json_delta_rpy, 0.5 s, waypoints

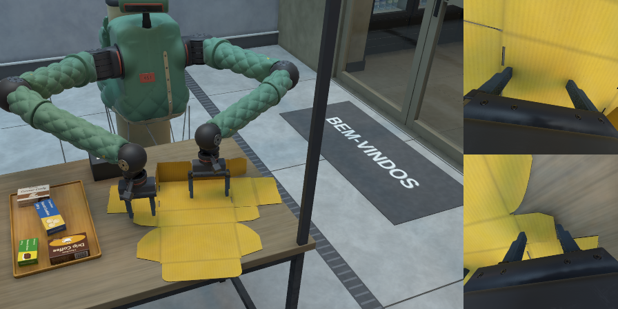R 900 -312 30, 2 7 -100, -34 -94 -7, 60. L 878 -70 16, 13 -5 -99, -34 -94 0, 109. Base. Camera 2112 -614 1036, -75 38 -54, 44 90 2

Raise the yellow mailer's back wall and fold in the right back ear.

{"right": {"position": {"x": 2.4, "y": 7.6, "z": -2.7}, "rotation": {"roll": 0.2, "pitch": -0.3, "yaw": -0.1}}, "left": {"position": {"x": 0.0, "y": 0.8, "z": -13.4}, "rotation": {"roll": 0.9, "pitch": -0.2, "yaw": -0.3}, "grip": 1.00}, "base": {"forward": 0.0, "left": -0.1, "turn_left": 0.0}}
